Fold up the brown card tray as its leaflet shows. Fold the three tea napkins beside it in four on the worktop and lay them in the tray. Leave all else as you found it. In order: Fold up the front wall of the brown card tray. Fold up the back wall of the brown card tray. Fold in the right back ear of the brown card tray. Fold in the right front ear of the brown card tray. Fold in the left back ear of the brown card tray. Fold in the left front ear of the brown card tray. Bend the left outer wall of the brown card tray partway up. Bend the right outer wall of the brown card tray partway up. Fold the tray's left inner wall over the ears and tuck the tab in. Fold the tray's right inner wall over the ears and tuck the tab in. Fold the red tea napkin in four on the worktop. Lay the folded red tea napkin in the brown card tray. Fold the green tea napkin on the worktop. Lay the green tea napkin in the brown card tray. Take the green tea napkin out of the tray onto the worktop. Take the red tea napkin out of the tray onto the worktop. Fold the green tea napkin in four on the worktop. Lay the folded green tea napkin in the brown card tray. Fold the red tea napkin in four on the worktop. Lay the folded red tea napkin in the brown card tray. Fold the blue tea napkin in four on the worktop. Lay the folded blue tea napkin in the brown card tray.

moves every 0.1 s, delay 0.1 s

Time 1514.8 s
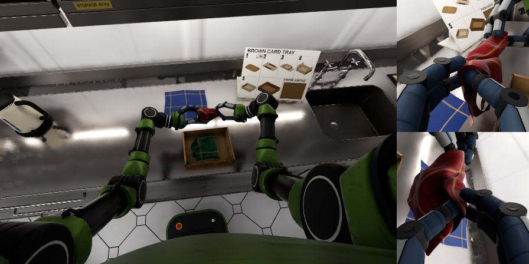C561 R520684386409522535499414551000t500492646i512505648m488505648e554650290 L494685386577521561556524421000t500506647i512495648m488495648e439647282

R499513502499498503500 L499513501
R500516501498498502500 L499515499500500501500
R500519499498498502500 L499518499
R501520498499497502500 L499520498
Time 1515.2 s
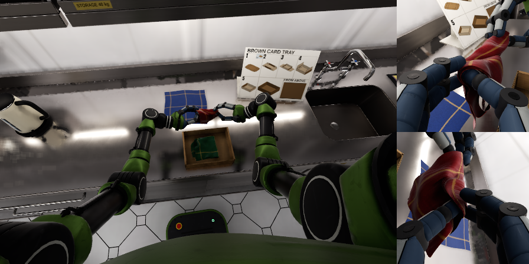C561 R520688388408519534501414552000t500492646i512505648m488505648e555648294 L494689387576521562557524422000t500506647i512495648m488495648e439646284

R500519497500497502500 L499519497500502500500
R501517495501497501500 L500517495501504501500
R501513490504496499500 L500513491503506502500
R502510485506496497500 L501510485504508503500
